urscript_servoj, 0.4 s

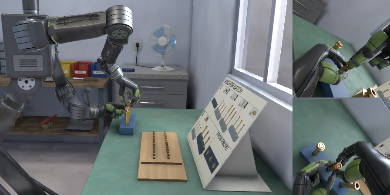R joints 102 23 -125 123 -137 68 -68, 419 -60 115, -2 -1 -100, 100 8 -2, 15, tips 15 31 124, 24 62 125, 6 61 125, -10 40 66, -21 39 59. L joints 16 5 -80 91 113 90 -5, 412 -54 78, 89 -43 -14, -44 -90 0, 11, tips 15 -32 125, 24 -59 125, 7 -58 125, -10 -43 56, -22 -42 51. Torso joints 440. Base. Camera 186 -1312 441, 24 94 -23, 97 -24 2
servoj([1.7773, 0.4004, -2.1876, 2.1397, -2.3891, 1.1802, -1.1835]) # right
rq_move(215) # right
set_thumb([0.015, 0.031, 0.124]) # right
set_index([0.024, 0.062, 0.125]) # right
set_middle([0.006, 0.061, 0.125]) # right
set_ring([-0.010, 0.040, 0.066]) # right
set_little([-0.021, 0.039, 0.059]) # right
servoj([0.2738, 0.0804, -1.3896, 1.5910, 1.9644, 1.5754, -0.0793]) # left
rq_move(225) # left
set_thumb([0.015, -0.032, 0.125]) # left
set_index([0.024, -0.059, 0.125]) # left
set_middle([0.007, -0.058, 0.125]) # left
set_ring([-0.010, -0.043, 0.056]) # left
set_little([-0.022, -0.042, 0.051]) # left
set_torso([0.440])
set_base([0.000, 0.000, 0.0000])

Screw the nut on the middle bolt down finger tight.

servoj([1.6570, 0.2057, -2.0236, 1.9404, -2.0518, 1.6411, -0.6729]) # right
rq_move(255) # right
set_thumb([0.017, 0.051, 0.119]) # right
set_index([0.022, 0.054, 0.122]) # right
set_middle([0.006, 0.053, 0.122]) # right
set_ring([-0.010, 0.040, 0.060]) # right
set_little([-0.020, 0.039, 0.054]) # right
servoj([0.2744, 0.0798, -1.3898, 1.5877, 1.9656, 1.5743, -0.0787]) # left
rq_move(255) # left
set_thumb([0.015, -0.050, 0.119]) # left
set_index([0.022, -0.050, 0.122]) # left
set_middle([0.005, -0.048, 0.120]) # left
